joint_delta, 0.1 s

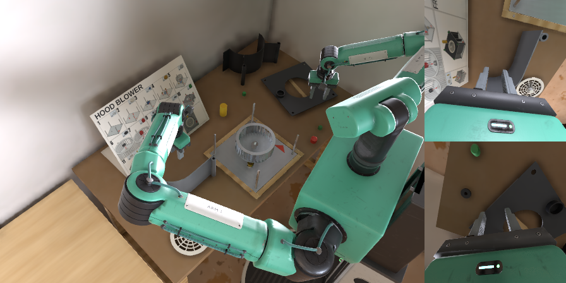R joints 57 106 -82 124 -96 66 85, 326 -542 60, -1 1 -100, 90 44 0, 45. L joints 108 21 -117 92 108 -70 -37, 610 63 152, -1 0 -100, -98 19 1, 30. Torso joints 616. Base. Camera 89 624 1277, 32 -48 -81, -83 -55 0

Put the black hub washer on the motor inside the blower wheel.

R500497500496500500499500 L498498500495500500498500 B455509501
